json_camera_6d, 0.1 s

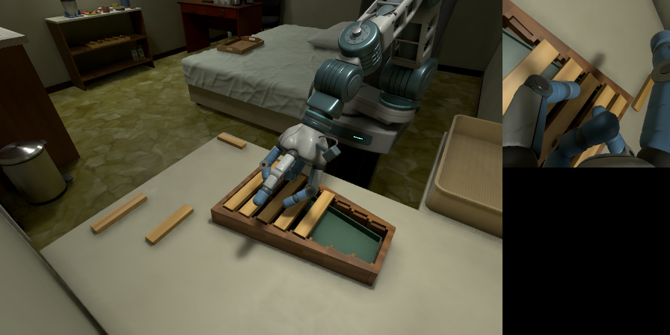R 61 59 581, -42 88 24, -79 -48 38, 30, tips 0 -24 157, 107 0 151, 0 25 158, 23 0 98. Base. Camera 507, -1 -78 -63
{"arm": {"position": [0.061, 0.059, 0.581], "rotation": [-0.444, 0.028, -0.895, -0.791, -0.481, 0.378], "gripper": 0.030, "thumb": [0.000, -0.024, 0.157], "index": [0.107, 0.000, 0.151], "middle": [0.000, 0.025, 0.158], "ring": [0.023, 0.000, 0.098]}, "base": [0.000, 0.000, 0.000]}

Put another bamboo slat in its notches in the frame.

{"arm": {"position": [0.005, 0.058, 0.590], "rotation": [-0.449, 0.015, -0.893, -0.793, -0.468, 0.391], "gripper": 0.030, "thumb": [0.000, -0.024, 0.157], "index": [0.106, 0.000, 0.151], "middle": [0.000, 0.024, 0.157], "ring": [0.023, 0.000, 0.098]}, "base": [0.000, 0.000, 0.000]}
